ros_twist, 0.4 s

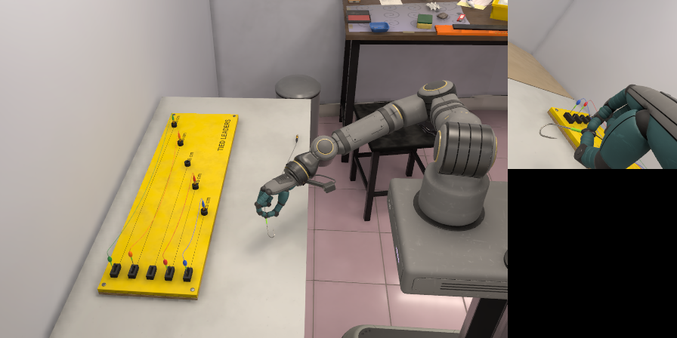R 470 1 101, 36 45 -82, 71 44 56, 0, tips 15 30 90, 16 46 92, 6 38 53. Base. Camera 376 853 935, 10 -77 -63, -99 -10 -4

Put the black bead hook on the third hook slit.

twist: {linear: {x: 0.061, y: 0.019, z: 0.096}, angular: {x: -0.88, y: -0.61, z: 0.38}}
gripper: {position: 0.000}
thumb: {thumb_x: 0.001, thumb_y: 0.005, thumb_z: 0.000}
index: {index_x: 0.002, index_y: -0.003, index_z: 0.000}
middle: {middle_x: 0.000, middle_y: 0.000, middle_z: 0.000}
cmd_vel: {linear: {x: 0.000, y: 0.000}, angular: {z: 0.000}}
